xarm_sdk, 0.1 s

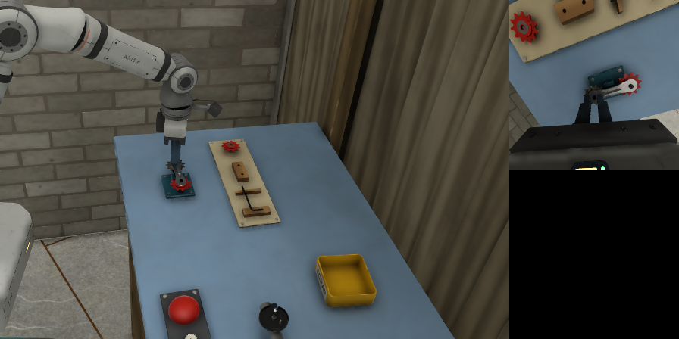R 503 247 66, 0 1 -100, -3 -100 -1, 12. Camera 529 -864 910, 12 78 -61, 99 -6 11
arm.set_servo_cartesian([503.0, 247.5, 65.7, -179.3, -0.2, -1.8])
arm.set_gripper_position(91)

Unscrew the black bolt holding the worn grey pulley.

arm.set_servo_cartesian([503.6, 248.1, 67.4, -179.3, -0.2, -25.9])
arm.set_gripper_position(169)
